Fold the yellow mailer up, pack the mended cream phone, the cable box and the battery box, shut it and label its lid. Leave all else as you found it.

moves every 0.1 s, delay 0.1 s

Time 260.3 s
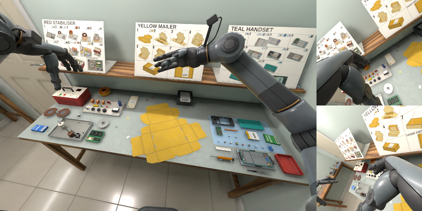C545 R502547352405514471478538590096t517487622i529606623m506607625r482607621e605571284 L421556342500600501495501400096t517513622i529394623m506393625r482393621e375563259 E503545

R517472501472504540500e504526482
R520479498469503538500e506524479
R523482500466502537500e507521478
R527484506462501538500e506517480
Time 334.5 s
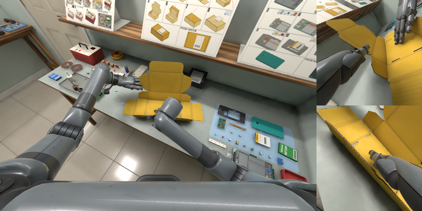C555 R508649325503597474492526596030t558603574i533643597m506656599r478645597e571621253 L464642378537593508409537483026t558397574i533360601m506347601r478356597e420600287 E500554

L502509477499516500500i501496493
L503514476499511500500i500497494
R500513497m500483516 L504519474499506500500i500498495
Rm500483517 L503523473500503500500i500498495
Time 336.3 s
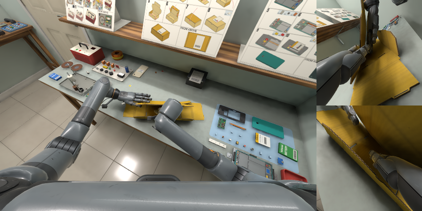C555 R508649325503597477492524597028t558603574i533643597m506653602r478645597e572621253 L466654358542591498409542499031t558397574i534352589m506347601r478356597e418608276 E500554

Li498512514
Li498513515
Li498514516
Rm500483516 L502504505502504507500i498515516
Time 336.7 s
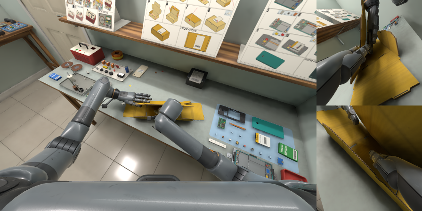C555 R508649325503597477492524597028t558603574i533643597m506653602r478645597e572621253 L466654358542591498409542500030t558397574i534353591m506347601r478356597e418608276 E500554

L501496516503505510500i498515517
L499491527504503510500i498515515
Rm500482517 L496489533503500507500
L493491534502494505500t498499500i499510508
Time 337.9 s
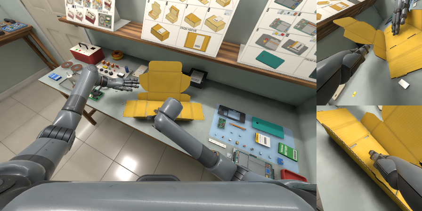C555 R508648325503597476491524597028t558603574i533643597m506652602r478645597e571621253 L445643379531594512410533473027t559397574i533361600m506347601r478356597e413601282 E500554

Rm500485514 L505469471498494505500
Rm500484515 L510468468498494505500
L510467467498495505500
Rm500483515 L508475475498497503500
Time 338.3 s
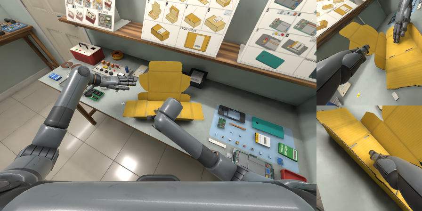C555 R508648325503597475492525597028t558603574i533643597m506653601r478645597e571621253 L445629366522597514411526463028t558397574i533357596m506347601r478356597e402604267 E500554

L504489490498499501500
hold
hold
hold
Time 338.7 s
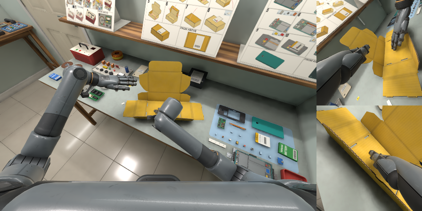C555 R508648325503597475491525596028t558603574i533643597m506653601r478645597e571621253 L447622359518597513411522460028t558397574i533357596m506347601r478356597e399604262 E500554

R501500498489498499500
R502487500487498499500
R502477503488498500500m500485513
R502470503m500490508
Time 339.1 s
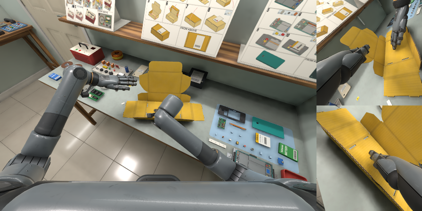C555 R508645325504595470490530595024t558603574i533643597m506645609r478645597e570620255 L447622359519597513411522460028t558397574i533357596m506347601r478356597e399604262 E500554

R504460504501499501500m500505496
R507456506510499501500m500513489
R512464508514501501500m500514488
R514475508514502502500m500510491
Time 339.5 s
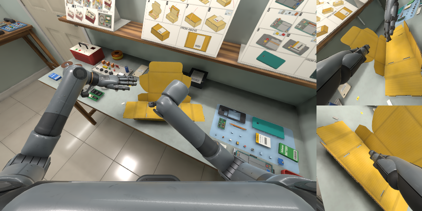C555 R510629327503596472488528595023t558603574i533643597m506643611r478645597e568619261 L447622359519597512411522460028t558397574i533357596m506347601r478356597e399604262 E500554

R509487505509501501500m500505495
Rm500502497
hold
R500501500500500500500
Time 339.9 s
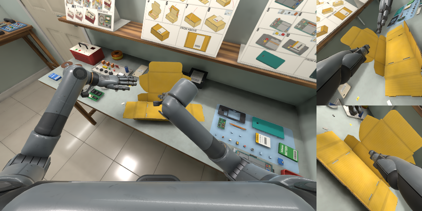C555 R514622329501599486490514598028t558603574i533643597m506652602r478645597e572618259 L447622359519597512411522460028t558397574i533357596m506347601r478356597e399604262 E500554

hold
hold
R500495500e502494500 L500495500e500495499
R500487500e502485500 L500487500e500487499
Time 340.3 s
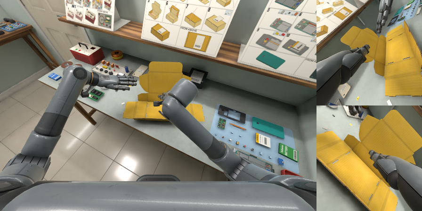C555 R514622329501599486490514598028t558603574i533643597m506653601r478645597e572618259 L447622359519597512411522460028t558397574i533357596m506347601r478356597e399604262 E500554

R500480500e501480500 L500479500e500480500
R500476499e500479501 L500476499e499478500
R500475499e499479502 L500475499e499478500
R500479500e500479500 L500479500e500480500
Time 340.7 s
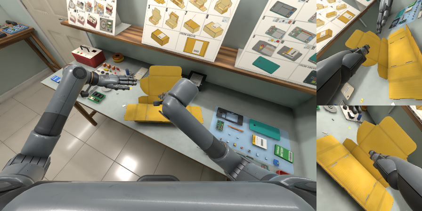C555 R514621329501599486490514599028t558603574i533643597m506653601r478645597e573618260 L447621359519597512411522460028t558397574i533357596m506347601r478356597e399603262 E500554

R500486500e502480497 L500485501e501481499
R500494500e502489497
hold
hold
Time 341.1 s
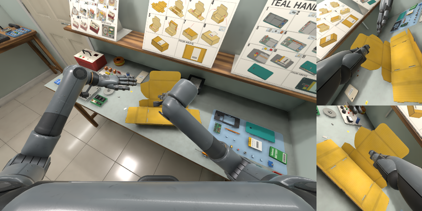C555 R514623329501599486490514598028t558603574i533643597m506653601r478645597e573618259 L447622359519597513411522460028t558397574i533357596m506347601r478356597e399604262 E500554

L500499500
hold
Ri500501498
Rt510494503i500497504m500498503r500499501
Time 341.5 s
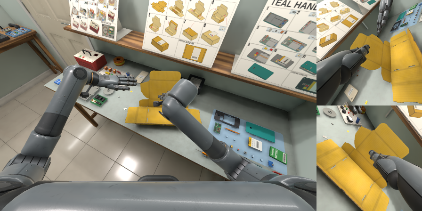C555 R514622329501599486490514598028t558603574i533643597m506653601r478645597e573618259 L447622359519597512411522460028t558397574i533357596m506347601r478356597e399604262 E500554

Rt522472517i498486514m500488511r501494506
Rt517442536i497474521m500476518r502483515
Rt487417545i497473519m500465518r502477518
Rt441409533i498479512m500466512r503472517
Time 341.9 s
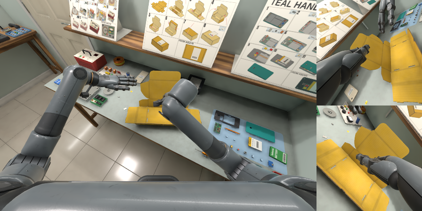C555 R514622329501599486490514598047t579567598i531624614m506636616r479634607e573618259 L447622359519597512411522460028t558397574i533357596m506347601r478356597e399604262 E500554

Rt446437516i499487507m500478506r502479510
Rt464467501r501486505
Rt487487497
R500504499t492501500i500496502m500496500r500495501
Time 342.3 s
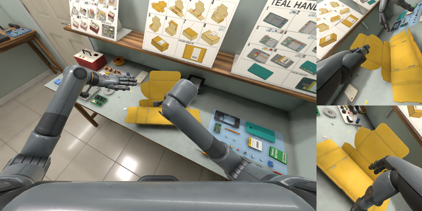C555 R514622329501599486490514598096t524491623i529607623m506608625r482608620e573618259 L447622359519597512411522460028t558397574i533357596m506347601r478356597e399604262 E500554

R500522496502502500500t494509500i499492501m500491500r501491501
R500541493505503501500t497512501i499488501m500488500r501487500
R501548490506503501500t499512500i499487500m500488500r501488500
R502546489505503500500t500511500i499489500m500488500r501489500
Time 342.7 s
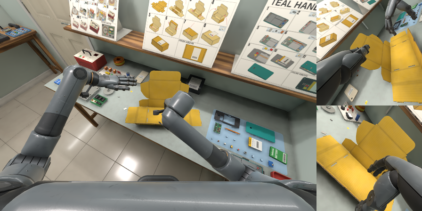C555 R514634327501600490493510599080t517500624i528595625m506597625r483597621e576619253 L447622359519597512411522460028t558397574i533357596m506347601r478356597e399604262 E500554

R501538493t500511500i499488500m500488500r501488500
R500530499500501500500t500513500i499488500m500488500r501488500
R500526502498500500500t500512500i499488500m500488500r501488500
R500523502498500500500t500510500i499489500m500488500r501488500
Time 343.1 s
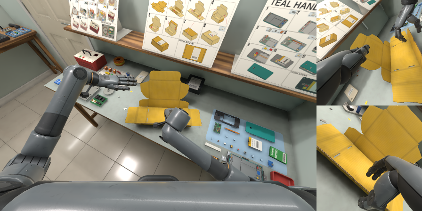C555 R514650326501600493495507600052t517513624i527581625m506583625r484582621e579620243 L447622359519597512411522460028t558397574i533357596m506347601r478356597e399604262 E500554

R501514501t500502500i500495500m500495500r500495500
Rt500502500i500496500m500495500r500495500
Rt500499500i500499500m500499500
Rt500508498i500494499m500497499
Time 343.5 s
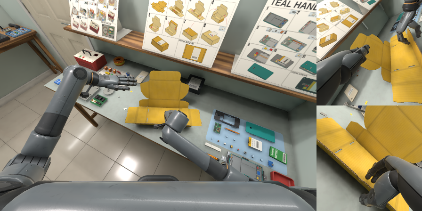C555 R515655326501600491495509600038t517519624i526573625m506574625r485574621e579620242 L447622359519597512411522460028t558397574i533357596m506347601r478356597e399604262 E500554

Rt500502500i500497500m500497500r500497500
Rt500505500i500495500m500495500r500495500
Ri500496500r500495500
Rt500504500i500495500m500495500r500495500
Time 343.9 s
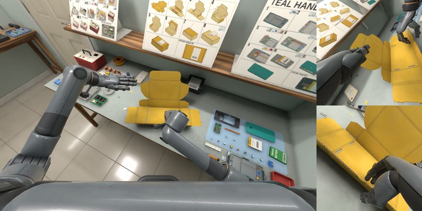C555 R515655326501600492495508600029t517523624i525568625m506570624r485569621e579620242 L447622359519597512411522460028t558397574i533357596m506347601r478356597e399604262 E500554

Rt500504500i500495500m500495500r500495500
Rt500504500i500496500m500495500r500495500
Rt500504500i500495500m500495500r500495500
Rt500505500i500495500m500495500r500495500
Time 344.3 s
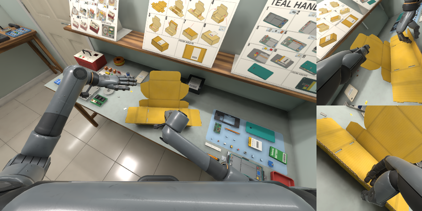C555 R515655326501600492495508600019t517528624i525562625m506564624r486563621e579620242 L447622359519597512411522460028t558397574i533357596m506347601r478356597e399604262 E500554

Rt500505500i500495500m500495500r500495500
Rt500505500i500495500m500495500r500495500
Rt500505500i500495500m500495500r500494500
Rt499505500i499494500m500495500r500494500
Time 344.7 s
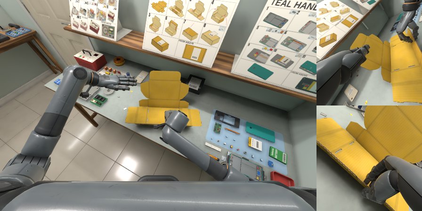C555 R515655326501600492495508600007t517534624i524557625m506558625r487557621e579620242 L447622359519597512411522460028t558397574i533357596m506347601r478356597e399604262 E500554

Rt499500500i500499500m500495500
Rt500508498i500495498m500498499r500495500
Rt503523491i499486494m500496497
Rt505536482i498479490m500492495
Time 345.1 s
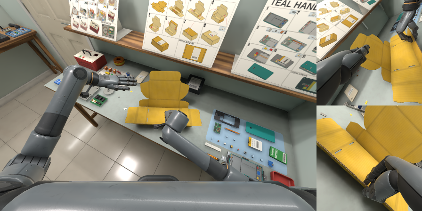C555 R515655326501600492495508600003t517535624i524555625m506554624r487551621e579620242 L447622359519597512411522460028t558397574i533357596m506347601r478356597e399604262 E500554

Rt506537479i498476487m500490494r501493497
Rt506535481i498476488m500490495r501492496
hold
Ri498476488
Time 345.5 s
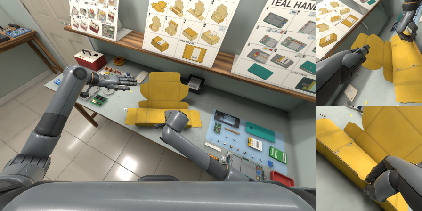C555 R515655326501600492495508600000t517539622i524554625m506552623r487550621e579620242 L447622359519597512411522460028t558397574i533357596m506347601r478356597e399604262 E500554

hold
R500502499499500500500
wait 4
R500503499
R500506499
R500509499
R500511499
R500513499
